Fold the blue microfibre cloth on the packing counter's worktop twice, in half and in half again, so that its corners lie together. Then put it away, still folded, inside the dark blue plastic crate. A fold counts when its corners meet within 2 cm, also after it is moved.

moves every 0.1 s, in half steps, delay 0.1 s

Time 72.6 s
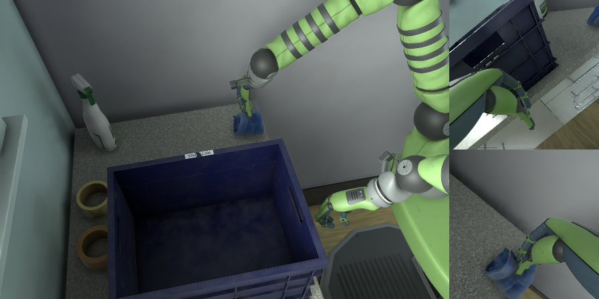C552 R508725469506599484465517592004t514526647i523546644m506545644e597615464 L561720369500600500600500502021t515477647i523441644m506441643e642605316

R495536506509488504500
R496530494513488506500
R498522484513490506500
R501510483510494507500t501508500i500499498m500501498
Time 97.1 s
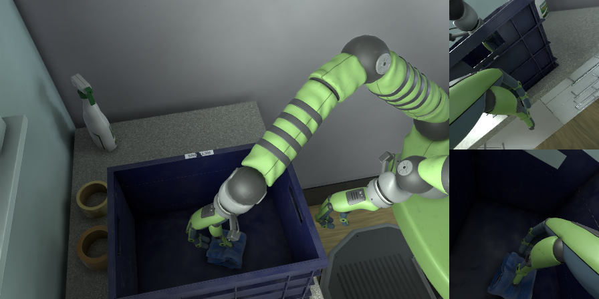C552 R486723356517598494403518516045t515511647i523571644m506571644e567635421 L561720368500600500600500502021t515477647i523441644m506441643e642605315

R510532492
R510522493
R512512492
R514506493
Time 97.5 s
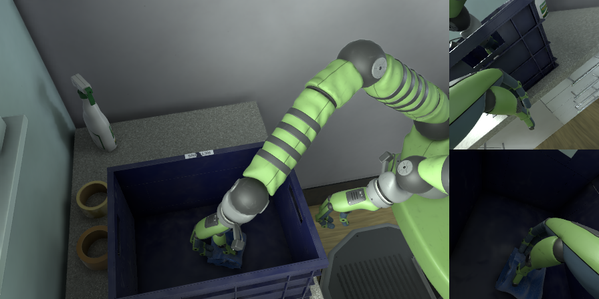C552 R488730354518598494403519515045t515511647i523571644m506571644e566637420 L561720368500600500600500502021t515477647i523441644m506441643e642605315

R517502492
R517500492
R518496490
R512484492m500500499
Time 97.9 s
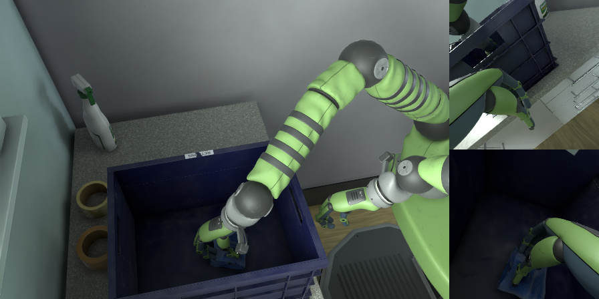C552 R490731353518598494403519515045t515511647i523571644m506571644e567636419 L561720369500600500600500502021t515477647i523441644m506441643e642605315

R505470498
R498456504
R493448510502502501500
R487444518505504504500
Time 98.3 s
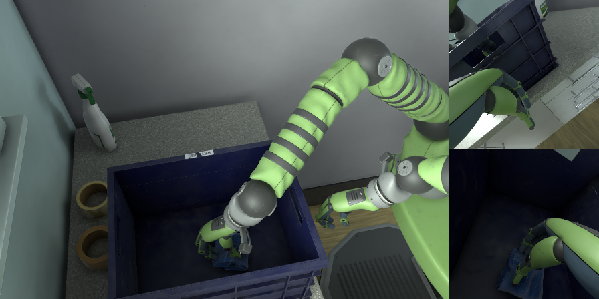C552 R491727352518598494403519515045t515511647i523571644m506571643e568635419 L561720368500600500600500502021t515477647i523441644m506441643e642605315

R480446526506506507500
R477452527506506507500
R480460524505506504500
R489476515503504503500
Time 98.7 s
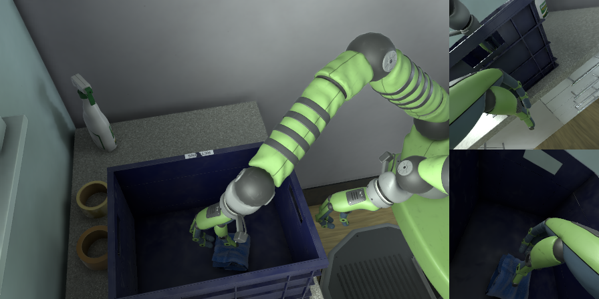C552 R487718356515599496403516518045t515511647i523571644m506571643e570633420 L561720368500600500600500502021t515477647i523441644m506441643e642605315

hold
hold
R502498501
hold
R502496501t500497500i500503500m500503501
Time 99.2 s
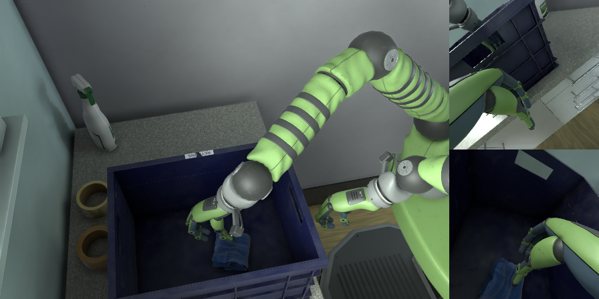C552 R486715358514599497403514520045t515511647i523571644m506571643e570632421 L561720368500600500600500502021t515477647i523441644m506441643e642605315

R502482501502500501500
R500462500505500504500t500497499m500502500
R497432501506500507500
R497408503508502510500
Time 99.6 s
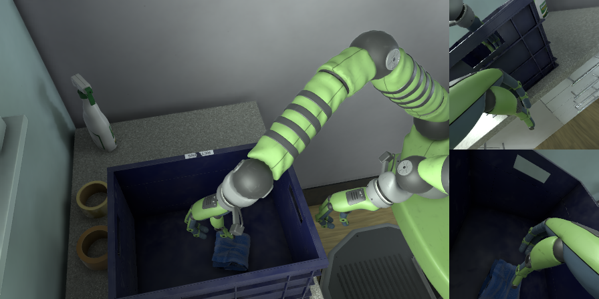C552 R485711358512599498403512520051t514508646i523574644m506573644e571632420 L561720369500600500600500502021t515477647i523441644m506441643e642605315

R496392505508502510500
R497386503510502511500
R495386502510502511500
R495386502510502511500e511494485
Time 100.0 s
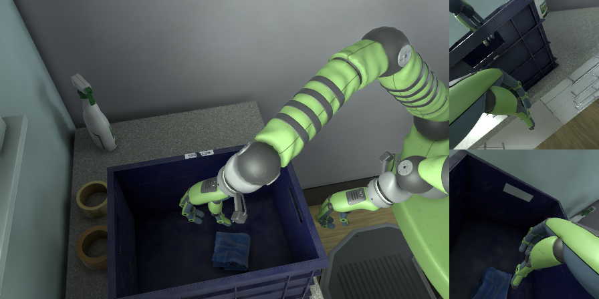C552 R484693359506600504403505522050t515508646i523574644m506573643e575628419 L561720369500600500600500502021t515477647i523441644m506441643e642605315

R495388502510502511500
R497394503508502510500
R498412504509502509500
R498434504506502507500
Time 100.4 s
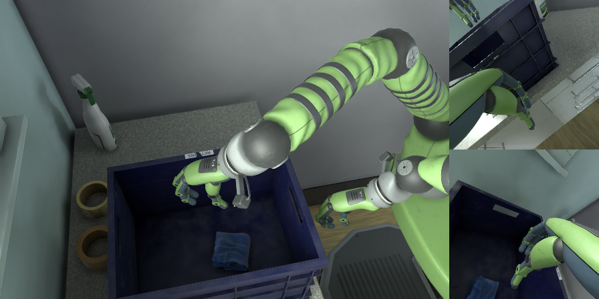C552 R482674359500600509403498523050t515508646i523574644m506573643e577627416 L561720369500600500600500502021t515477647i523441644m506441643e642605316

R499462502
hold
hold
hold
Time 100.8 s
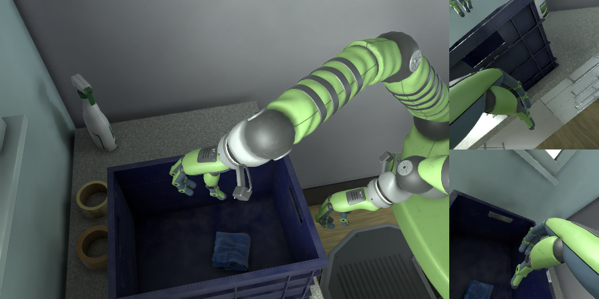C552 R482667360498599511403495524050t515508646i523574644m506573643e578627413 L561720368500600500600500502021t515477647i523441644m506441643e642605316

hold
hold
hold
hold
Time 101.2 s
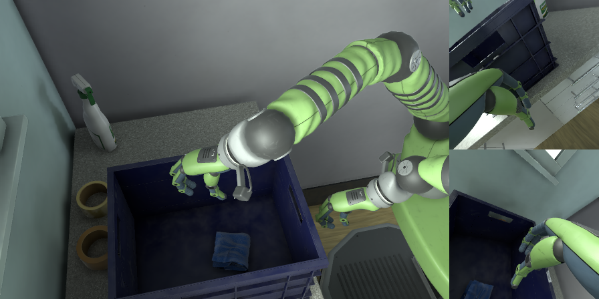C552 R482667360498599511403495524050t515508646i523574644m506573643e578627413 L561720368500600500600500502021t515477647i523441644m506441643e642605316

hold
hold
hold
hold
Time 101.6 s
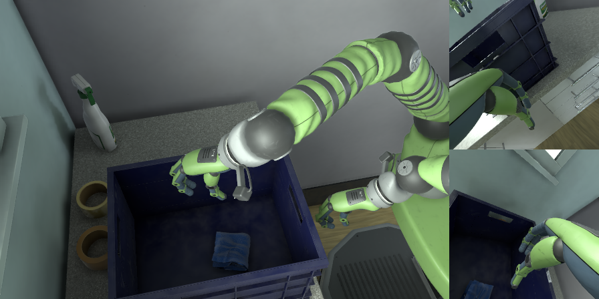C552 R482667360498599511403495524050t515508646i523574644m506573643e578627413 L561720368500600500600500502021t515477647i523441644m506441643e642605316

done
